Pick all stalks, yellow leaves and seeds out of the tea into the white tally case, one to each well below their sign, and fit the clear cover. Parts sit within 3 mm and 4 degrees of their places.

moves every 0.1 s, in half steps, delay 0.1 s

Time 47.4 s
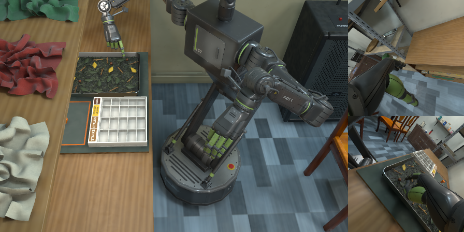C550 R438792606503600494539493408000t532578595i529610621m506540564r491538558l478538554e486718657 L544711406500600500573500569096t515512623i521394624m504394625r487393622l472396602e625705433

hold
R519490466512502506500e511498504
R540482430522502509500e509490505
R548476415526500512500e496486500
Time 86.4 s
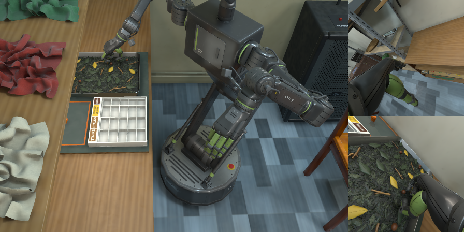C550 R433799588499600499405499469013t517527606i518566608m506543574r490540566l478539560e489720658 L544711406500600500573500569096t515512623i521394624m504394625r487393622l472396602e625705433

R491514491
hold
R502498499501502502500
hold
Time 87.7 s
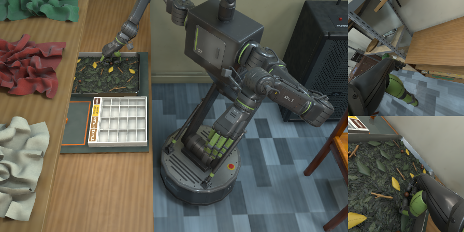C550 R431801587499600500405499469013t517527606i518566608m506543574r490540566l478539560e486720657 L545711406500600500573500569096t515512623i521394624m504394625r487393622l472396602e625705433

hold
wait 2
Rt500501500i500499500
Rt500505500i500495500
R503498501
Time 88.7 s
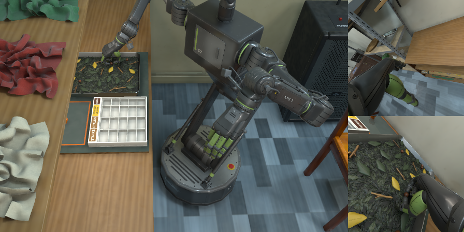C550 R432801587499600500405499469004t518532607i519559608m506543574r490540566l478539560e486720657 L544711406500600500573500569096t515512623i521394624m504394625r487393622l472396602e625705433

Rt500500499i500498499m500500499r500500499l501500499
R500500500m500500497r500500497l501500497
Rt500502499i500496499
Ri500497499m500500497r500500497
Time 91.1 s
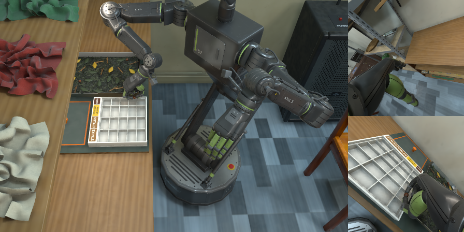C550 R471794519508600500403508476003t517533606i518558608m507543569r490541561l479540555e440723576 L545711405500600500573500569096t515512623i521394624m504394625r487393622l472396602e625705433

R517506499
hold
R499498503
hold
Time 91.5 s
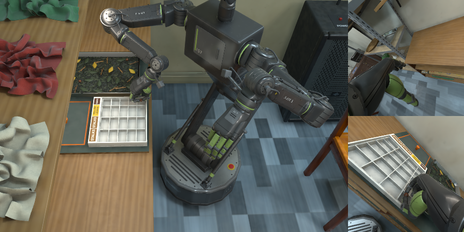C550 R475795518508600500403508477003t517533606i518558608m507543569r490541561l479540555e441725574 L544711405500600500573500569096t515512623i521394624m504394625r487393622l472396602e625705433

hold
hold
R500498504
hold
hold
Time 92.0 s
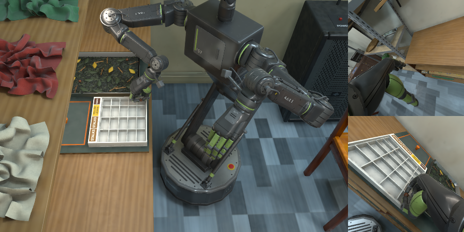C550 R475795519508600500403508477003t517533606i518558608m507543569r490541561l479540555e440724574 L545711405500600500573500569096t515512623i521394624m504394625r487393622l472396602e625705433

hold
R500498509
R500500513
R501506515
R502512513
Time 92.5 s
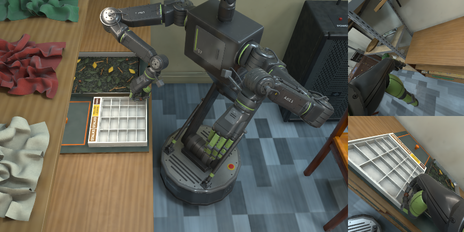C550 R475796521508600500403508477003t517533606i518558608m507543569r490541561l479540555e440725576 L545711405500600500573500569096t515512623i521394624m504394625r487393622l472396602e625705433

R502512508
R500512504
hold
hold
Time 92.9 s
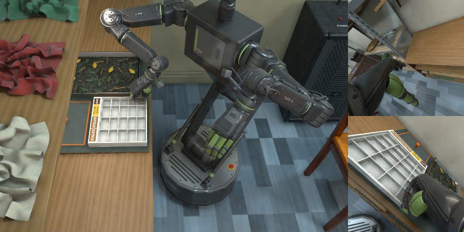C550 R475798521509600500403508477003t517533606i518558608m507543569r490541561l479540555e440726576 L545711405500600500573500569096t515512623i521394624m504394625r487393622l472396602e625705433

hold
Ri500499499
Rt501500500i500499500
Rt500498500i500502500
Rt500495502i500504500
Rt499492501i499509499m500500501r500500501l500500501
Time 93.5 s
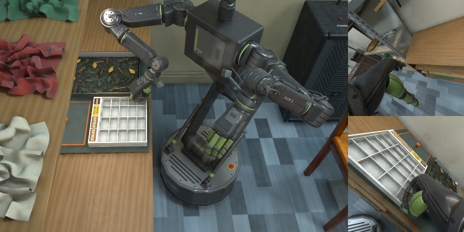C550 R475798521508600500403508477006t518531607i518560608m506543569r490541561l479540555e440726576 L545711405500600500573500569096t515512623i521394624m504394625r487393622l472396602e625705433

Rt500496500i499507500m500500503r500500502l500500502
Rt500499499i499504500m500500504r500499503
Rt500501499m500500504r500499503l500500502
Rr500500502
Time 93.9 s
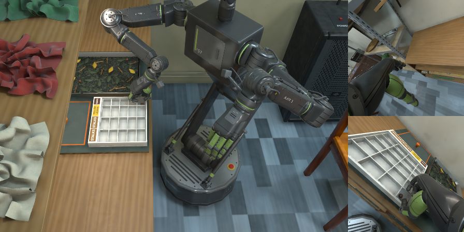C550 R475798521508600500403508477013t517527607i517567608m506543572r490540563l478540557e440726576 L544711405500600500573500569096t515512623i521394624m504394625r487393622l472396602e625705433

Rr500500502
Rl501500501
hold
Rl500499501
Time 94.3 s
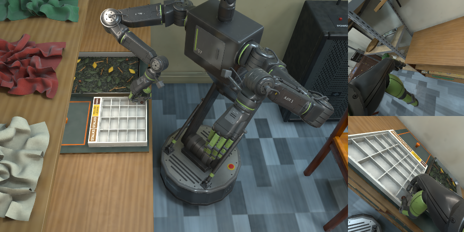C550 R475798521508600500403508477013t517527606i517567608m506543574r490540566l479540559e440726576 L544711405500600500573500569096t515512623i521394624m504394625r487393622l472396602e625705433

R501494502l500499501
R501488502
R499482503
R493482508500504500500
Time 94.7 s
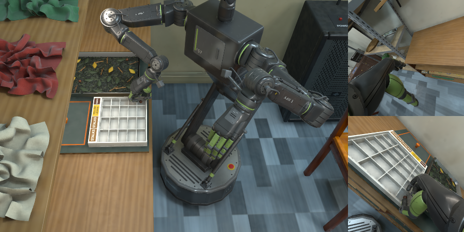C550 R475797521508600500403508477013t517527606i517567608m506543574r490540566l478539560e440725576 L544711405500600500573500569096t515512623i521394624m504394625r487393622l472396602e625705433

R481486511500512500500
R458488520501522502500
R435488531501532502500
R417490540499540503500
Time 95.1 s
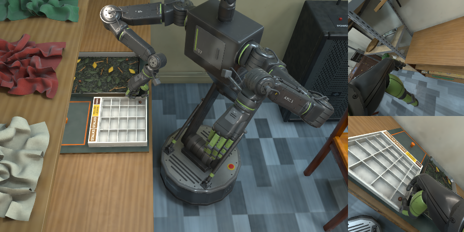C550 R468794524508600500401508488013t517527606i517567608m506543574r490540566l479539560e440723583 L545711405500600500573500569096t515512623i521394624m504394625r487393622l472396602e625705433

R403496546500548504500
R397498549500552504500
R397498549503552505500
R396498547503552505500
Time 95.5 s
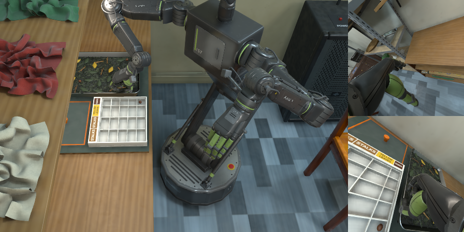C550 R447793534505600498403505525013t517527606i517567608m506543574r490540566l479539560e440721597 L544711406500600500573500569096t515512623i521394624m504394625r487393622l472396602e625705433

R396498547503552505500
R394498548502552504500e503490516
R394498548504552503500
R400498546504550505500
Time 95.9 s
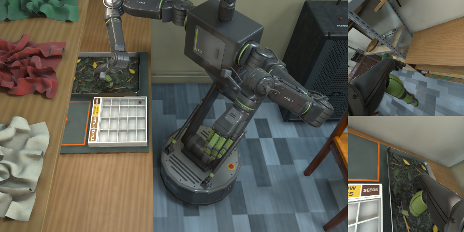C550 R423793544501600499420502560013t517527606i517567608m506543574r490540566l479539560e441720601 L544711406500600500573500569096t515512623i521394624m504394625r487393622l472396602e625705433

R412504542504544505500
R430506534502536504500
R453508522501524502500
R473506513501514502500
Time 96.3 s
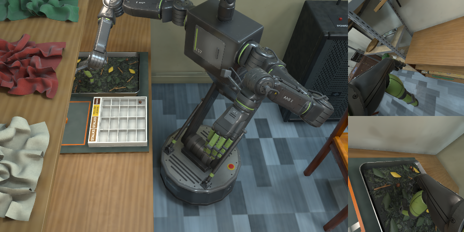C550 R405795552500600501442499582013t517527606i517567608m506543574r490540566l479539560e441721599 L544711406500600500573500569096t515512623i521394624m504394625r487393622l472396602e625705433

hold
hold
hold
hold
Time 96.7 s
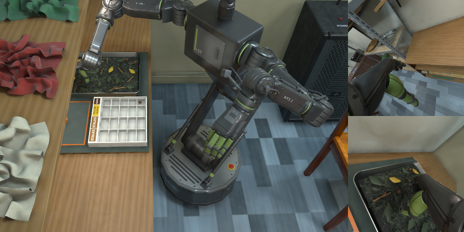C550 R403795552499600501446498584013t517527606i517567608m506543574r490540566l479539560e441722599 L544711406500600500573500569096t515512623i521394624m504394625r487393622l472396602e625705433

R501498502
R499500503
R491510500
R483520497
R479524497
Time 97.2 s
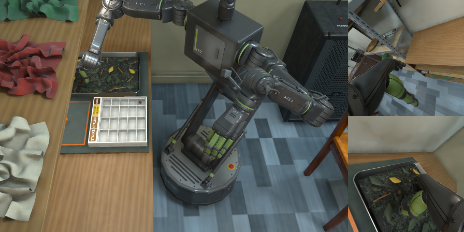C550 R402797552499600501446498584013t517527606i517567608m506543574r490540566l479539560e440723597 L544711406500600500573500569096t515512623i521394624m504394625r487393622l472396602e625705433

R480520496
R488512499
hold
hold
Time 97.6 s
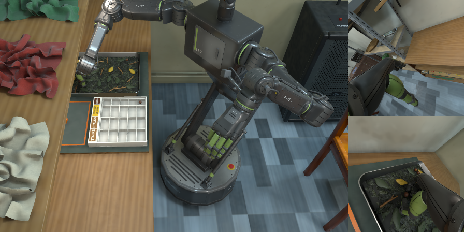C550 R398801551499600501446498584013t517527606i517567608m506543574r490540566l479539560e440724595 L544711406500600500573500569096t515512623i521394624m504394625r487393622l472396602e625705433

hold
hold
hold
R502498499
hold
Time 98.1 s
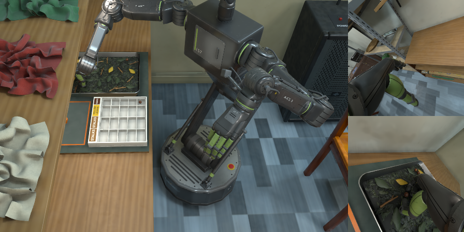C550 R398801551499600501446498584013t517527606i517567608m506543574r490540566l479539560e440724595 L544711406500600500573500569096t515512623i521394624m504394625r487393622l472396602e625705433

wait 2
R501500502
R501504502
R503508501
R501498502
